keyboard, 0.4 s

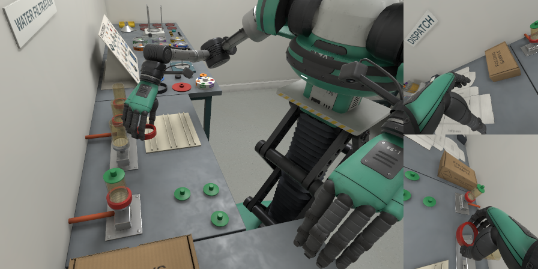R -150 439 604, -9 100 1, -29 -2 -96, 55, tips 15 12 125, 21 81 125, 4 81 125, -12 75 122, -27 78 109. L 191 298 207, -1 100 -1, 82 1 57, 96, tips 15 12 123, 21 -106 124, 4 -106 125, -13 -107 122, -28 -104 102. Camera 585, 2 60 80, 100 -3 0

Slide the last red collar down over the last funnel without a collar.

R> a56 r48 w29 q12 x15
